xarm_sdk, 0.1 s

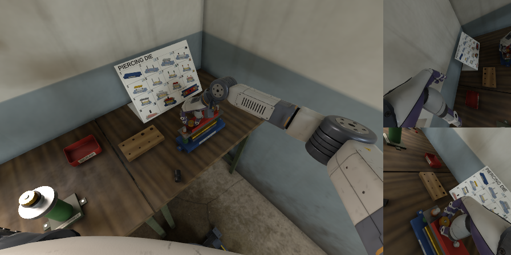R 584 86 988, 2 1 -100, 18 98 2, 20, tips 15 29 124, 24 64 126, 7 65 126, -10 40 64, -21 39 58. L 358 515 1380, 0 0 -100, -100 0 0, 96, tips 15 12 123, 21 -106 124, 4 -106 125, -13 -107 122, -28 -104 102. Base. Head 9 51. Camera 125 12 1517, 63 10 -77, 16 -99 0
right.set_servo_cartesian([583.9, 85.9, 988.3, 179.0, 0.8, 169.6])
right.set_gripper_position(178)
right.move_thumb(15.2, 29.4, 124.5)
right.move_index(24.0, 63.8, 125.6)
right.move_middle(6.5, 65.1, 126.2)
right.move_ring(-9.7, 40.3, 64.3)
right.move_little(-21.1, 39.3, 58.0)
left.set_servo_cartesian([357.6, 515.2, 1379.7, -180.0, 0.0, -90.0])
left.set_gripper_position(850)
left.move_thumb(15.0, 12.0, 123.1)
left.move_index(21.1, -105.7, 124.2)
left.move_middle(4.0, -106.2, 125.3)
left.move_ring(-12.5, -106.9, 121.5)
left.move_little(-28.1, -104.4, 102.2)
base.move(0.0, 0.0, 0.0)
head.move(8.9, 50.6)

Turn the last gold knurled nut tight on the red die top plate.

right.set_servo_cartesian([583.9, 85.9, 987.3, 178.6, 0.5, 151.6])
right.set_gripper_position(44)
right.move_thumb(16.2, 40.4, 121.5)
right.move_index(22.9, 59.5, 123.7)
right.move_middle(5.5, 58.1, 123.2)
right.move_ring(-9.7, 40.3, 61.3)
right.move_little(-20.1, 39.3, 54.9)
left.set_servo_cartesian([357.8, 514.7, 1379.8, -180.0, 0.0, -90.0])
base.move(0.1, -0.2, 0.0)
